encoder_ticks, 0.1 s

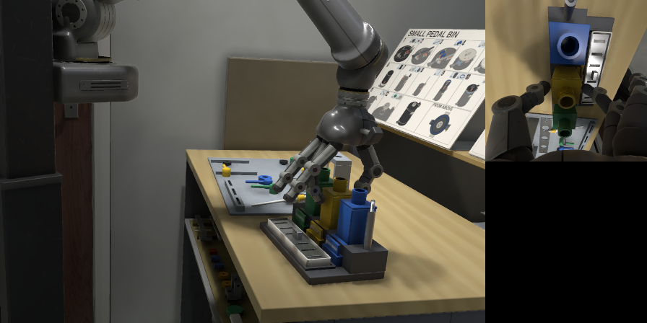R joints 48 51 -20 88 6 54 114, 341 -541 939, -3 1 -100, -91 41 4, 59, tips 0 -42 175, 30 115 164, 0 40 178, -30 116 164. Torso joints 867. Base. Camera -450 -1146 1234, 64 73 -24, 76 -65 6
2592,2630,1816,3044,2113,2664,3350,59,0,-42,175,30,115,164,0,40,178,-30,116,164,867,0,0,2048

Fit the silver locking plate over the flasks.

2591,2605,1815,3050,2100,2687,3328,59,0,-42,176,30,123,157,0,40,178,-30,123,159,867,0,0,2048
